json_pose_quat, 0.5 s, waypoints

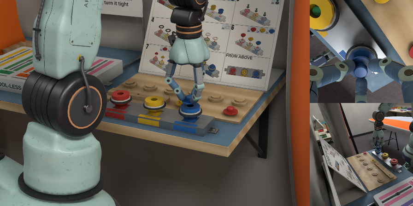R 332 9 938, 0 0 -100, 61 -79 0, 23, tips 0 -19 146, 17 10 146, -17 9 147. Camera -546 -739 1431, 65 64 -41, 69 -72 -4
{"arm": {"position": [0.332, 0.009, 0.938], "rotation": [0.000, 0.947, 0.322, 0.000], "gripper": 0.023, "thumb": [0.000, -0.019, 0.146], "index": [0.017, 0.010, 0.146], "middle": [-0.017, 0.009, 0.147]}}

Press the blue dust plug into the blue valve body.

{"arm": {"position": [0.333, 0.007, 0.934], "rotation": [0.000, 0.947, 0.322, -0.001], "gripper": 0.008, "thumb": [0.000, -0.006, 0.141], "index": [0.001, 0.001, 0.138], "middle": [0.000, -0.001, 0.138]}}
